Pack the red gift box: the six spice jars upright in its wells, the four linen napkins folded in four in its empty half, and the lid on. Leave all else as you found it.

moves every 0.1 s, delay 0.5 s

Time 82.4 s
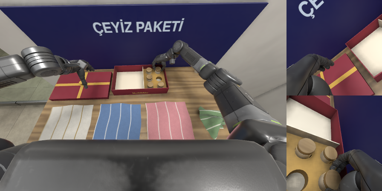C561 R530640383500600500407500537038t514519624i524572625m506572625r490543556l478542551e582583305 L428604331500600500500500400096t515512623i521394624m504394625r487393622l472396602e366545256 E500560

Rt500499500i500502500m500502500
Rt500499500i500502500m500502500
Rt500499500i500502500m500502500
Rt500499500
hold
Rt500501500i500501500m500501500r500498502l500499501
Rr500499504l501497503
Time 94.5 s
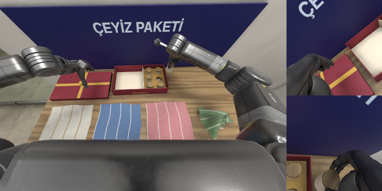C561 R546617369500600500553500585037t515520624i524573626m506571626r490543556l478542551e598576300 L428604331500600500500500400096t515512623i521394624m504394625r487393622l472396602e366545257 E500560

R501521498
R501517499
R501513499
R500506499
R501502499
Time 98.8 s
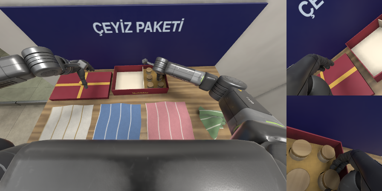C561 R532641365500600500547500588042t515517625i524575626m506574626r490543556l478542551e588587301 L428604331500600500500500400096t515512623i521394624m504394625r487393622l472396602e367545257 E500560

Ri499499500l500499502
R501494500r500499505l500500502
R501483500r500500502
R501474499r500500502
R501471499l500500502
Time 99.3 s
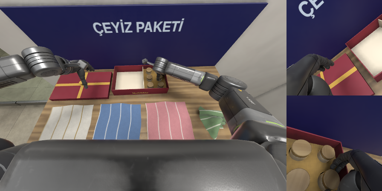C561 R532641365500600500547500588045t515517624i524577626m506577626r490542560l478540555e588587301 L428604331500600500500500400096t515512623i521394624m504394625r487393622l472396602e367545257 E500560

R501477499
R501487499
R501496499l501500501
hold
hold
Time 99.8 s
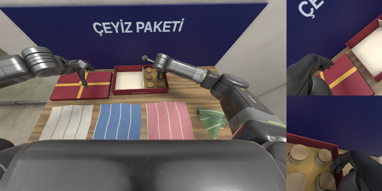C561 R532634365500600500547500588045t515517624i523576626m506577625r490541565l478539558e589585301 L428604331500600500500500400096t515512623i521394624m504394625r487393622l472396602e367545257 E500560

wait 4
B498497500
B491490500
B482479500
B472468500
B465459500
R503499497 B460454500
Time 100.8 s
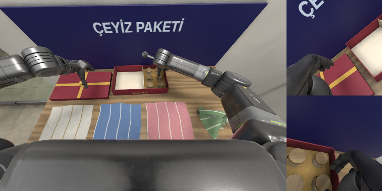C561 R532630365500600500547500588045t515517624i523576626m506577625r490540566l479539560e589583302 L428604331500600500500500400096t515512623i521394624m504394625r487393622l472396602e367545257 E500560

B459452500
B462455500
B466460500
B472468500
B481478500
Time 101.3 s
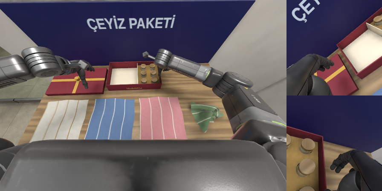C561 R533630364500600500547500588045t515517624i523576626m506577625r490540566l479539560e588583303 L429603330500600500499500400096t515512623i521394624m504394625r487393622l472396602e365545258 E500560

B491489500
R498500502
hold
hold
hold
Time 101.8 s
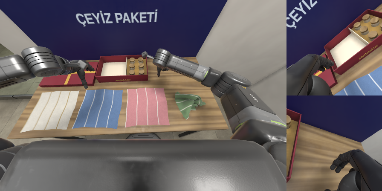C561 R531630365499600500547500588045t515517624i523576626m506577625r490540566l479539560e586583304 L428603331500600500500500400096t515512623i521394624m504394625r487393622l472396602e364545259 E500560

hold
hold
hold
hold
hold
